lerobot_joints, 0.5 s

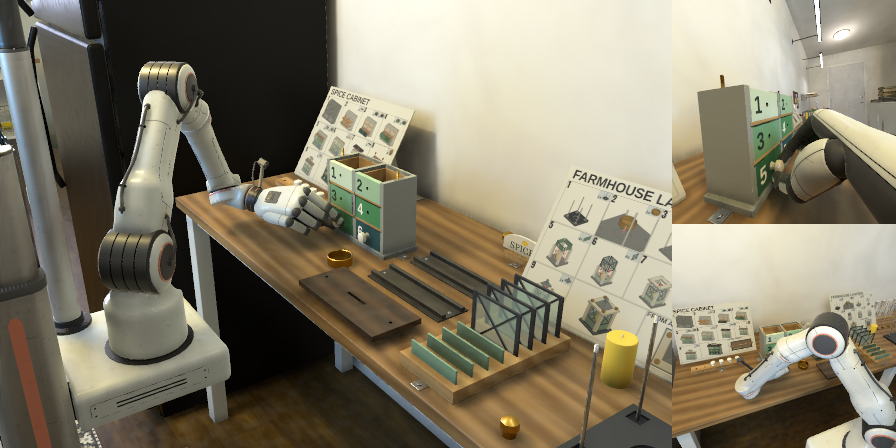R joints -47 32 113 -110 107 153, 593 165 41, 74 -34 -58, -1 -87 49, 6, tips 20 48 176, 22 85 177, 10 64 89, -14 61 80, -31 59 72. Torso joints 363. Base. Camera -218 -1162 694, 48 78 -39, 85 -53 -2
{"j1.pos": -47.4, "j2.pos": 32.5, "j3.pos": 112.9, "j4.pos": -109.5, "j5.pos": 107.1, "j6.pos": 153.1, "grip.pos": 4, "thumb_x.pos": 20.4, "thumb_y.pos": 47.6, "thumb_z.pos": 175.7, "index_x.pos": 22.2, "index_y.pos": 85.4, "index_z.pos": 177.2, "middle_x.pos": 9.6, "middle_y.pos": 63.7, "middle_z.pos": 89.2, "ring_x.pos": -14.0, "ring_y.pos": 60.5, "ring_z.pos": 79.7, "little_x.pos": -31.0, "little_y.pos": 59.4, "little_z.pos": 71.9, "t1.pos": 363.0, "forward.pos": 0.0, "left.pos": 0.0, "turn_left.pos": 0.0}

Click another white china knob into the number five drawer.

{"j1.pos": -47.4, "j2.pos": 32.3, "j3.pos": 113.1, "j4.pos": -109.6, "j5.pos": 107.0, "j6.pos": 153.3, "grip.pos": 10, "thumb_x.pos": 20.9, "thumb_y.pos": 40.4, "thumb_z.pos": 176.0, "index_x.pos": 22.1, "index_y.pos": 92.6, "index_z.pos": 177.5, "middle_x.pos": 9.6, "middle_y.pos": 62.9, "middle_z.pos": 91.3, "ring_x.pos": -14.1, "ring_y.pos": 60.7, "ring_z.pos": 81.6, "little_x.pos": -30.2, "little_y.pos": 58.4, "little_z.pos": 74.4, "t1.pos": 363.1, "forward.pos": 0.0, "left.pos": 0.1, "turn_left.pos": 0.0}
